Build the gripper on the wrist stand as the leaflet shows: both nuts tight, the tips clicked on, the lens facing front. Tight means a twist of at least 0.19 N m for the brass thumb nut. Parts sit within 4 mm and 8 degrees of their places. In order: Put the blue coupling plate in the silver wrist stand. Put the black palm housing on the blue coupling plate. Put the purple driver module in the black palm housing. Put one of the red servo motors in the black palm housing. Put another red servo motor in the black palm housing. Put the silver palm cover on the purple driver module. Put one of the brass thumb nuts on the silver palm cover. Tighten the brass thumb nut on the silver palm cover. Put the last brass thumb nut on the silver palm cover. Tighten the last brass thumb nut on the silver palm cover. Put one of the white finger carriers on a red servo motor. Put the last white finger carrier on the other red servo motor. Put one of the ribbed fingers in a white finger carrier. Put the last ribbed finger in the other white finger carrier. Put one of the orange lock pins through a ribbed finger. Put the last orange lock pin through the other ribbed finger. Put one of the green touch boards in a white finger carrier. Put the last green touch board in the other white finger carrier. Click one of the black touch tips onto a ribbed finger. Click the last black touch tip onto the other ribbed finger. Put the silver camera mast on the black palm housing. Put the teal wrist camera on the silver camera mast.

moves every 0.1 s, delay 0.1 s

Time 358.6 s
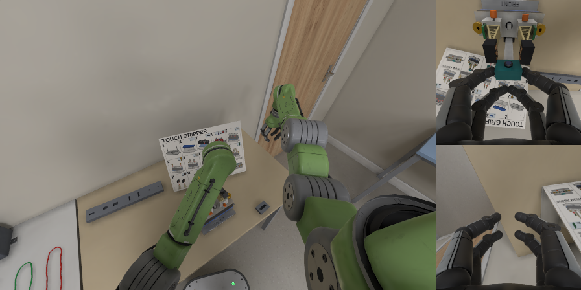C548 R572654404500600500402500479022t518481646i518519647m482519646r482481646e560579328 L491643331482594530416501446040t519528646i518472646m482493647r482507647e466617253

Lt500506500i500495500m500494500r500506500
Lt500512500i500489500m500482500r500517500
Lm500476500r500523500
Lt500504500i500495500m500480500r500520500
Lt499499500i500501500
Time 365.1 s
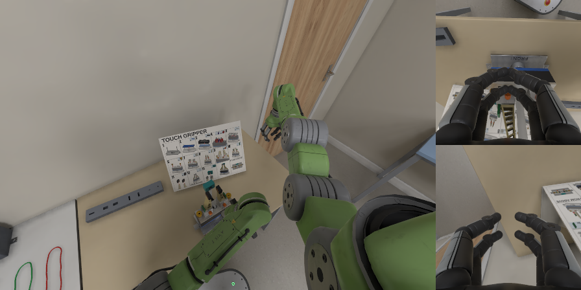C548 R572654404500600500402500479022t518481646i518519647m482519646r482481646e560578328 L515672310481594529416500446000t518505646i518493646m482494647r482506647e468625243

L496499503
L497500501t500498499
L498500501i500504499
Lr500495498
hold
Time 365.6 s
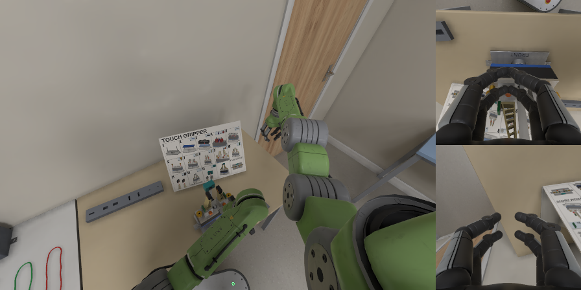C548 R572654404500600500402500479022t518481646i518519647m482519646r482481646e560578328 L514671312481594529416500446000t518505646i518492646m482494647r482506647e468625244

L499499499m500505498
hold
Lr500496497
L500499498m500504497
L503498493498500499500r500496498
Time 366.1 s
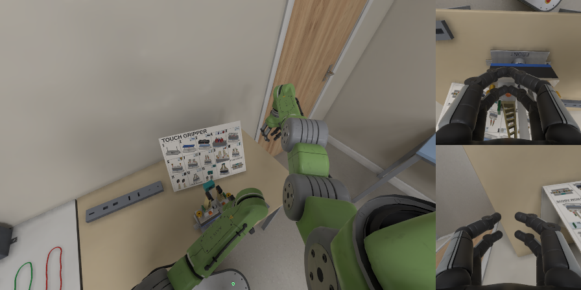C548 R572654404500600500402500479022t518481646i518519647m482519646r482481646e560578328 L514671313481594529416500446000t518505646i518492646m482494647r482506646e468625244

L506496487497500498500t500499499i500503498m500503498r500496499
L507490482494500496500t500511502i500491501m500491502r500509502
L506481478490500493500t500527503i500469503m500467503r500532503
L501471476488500492500t500544500i500456501m500454501r500545501
L497464475489500493500i500464499m500462499r500539499
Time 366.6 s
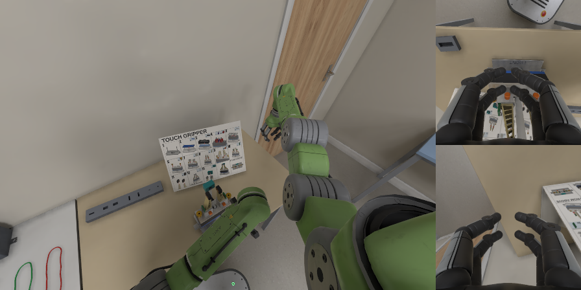C548 R572654404500600500402500479022t518481646i518519647m482519646r482481646e560578328 L517667305487597520416500446019t518518648i518482648m482483648r482517648e467621243

L495461475490500494500t500521497m500479497r500522497e494481498
L495464477490500495500t500507499
L496472482492500496500m500498499r500502499e496485500
L496481487494499497500e499494502
L498490493e500499503
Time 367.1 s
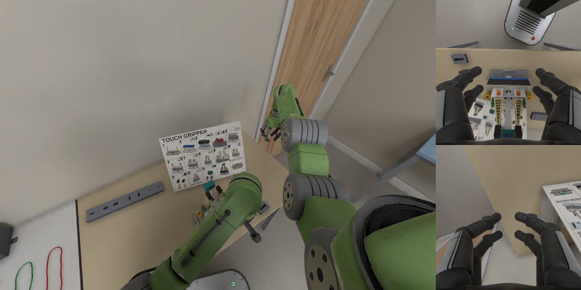C548 R572654404500600500402500479022t518481646i518519647m482519646r482481646e560579328 L516649293499600504416501446091t518554647i518447647m482446647r482554647e463612241

L499496498498500500500r500499500e501498503
Li500500499m500501500e501498502
hold
L499500498
hold
